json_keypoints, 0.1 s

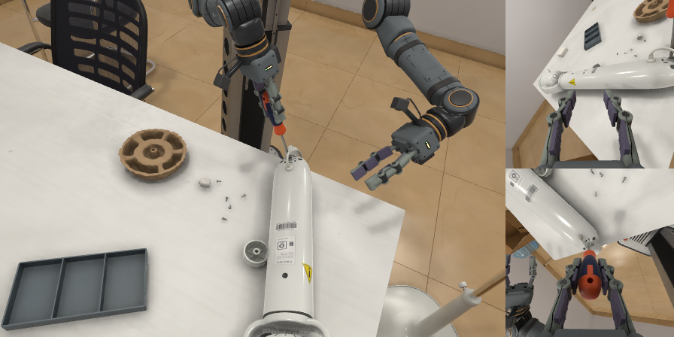R 372 -132 207, 19 34 -92, -93 -23 -28, 30. L 575 1 177, 17 -86 -48, -84 12 -52, 50. Camera 916 -405 683, -61 27 -74, 32 95 9
{"right": {"points": [348.7, -172.2, 317.6, 394.9, -125.7, 214.0, 348.4, -137.4, 200.1]}, "left": {"points": [554.5, 104.6, 234.9, 545.9, 5.6, 159.1, 604.6, -2.9, 195.7]}}

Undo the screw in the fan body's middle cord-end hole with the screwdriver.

{"right": {"points": [347.2, -170.6, 317.9, 380.2, -133.8, 208.0, 360.3, -126.3, 206.7]}}
